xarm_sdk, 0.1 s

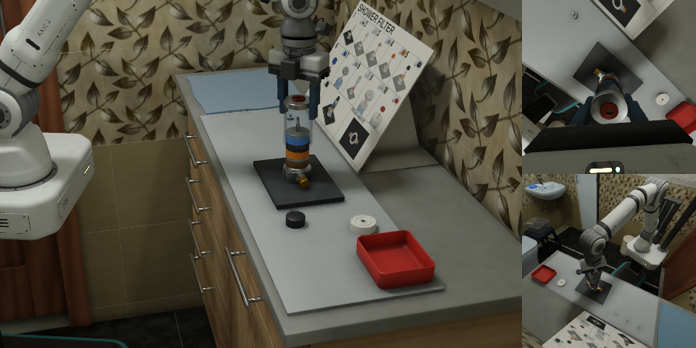R 658 1 1034, 1 0 -100, 90 -44 1, 56. Base. Camera 705 -1374 1604, -8 88 -46, 100 9 0
arm.set_servo_cartesian([658.4, 0.5, 1034.0, 179.5, -0.1, 63.8])
arm.set_gripper_position(430)
base.move(0.0, 0.0, 0.0)

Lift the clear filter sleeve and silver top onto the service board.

arm.set_servo_cartesian([657.0, 1.4, 1077.7, 180.0, -0.1, 63.3])
arm.set_gripper_position(347)
base.move(0.1, 0.0, 0.0)
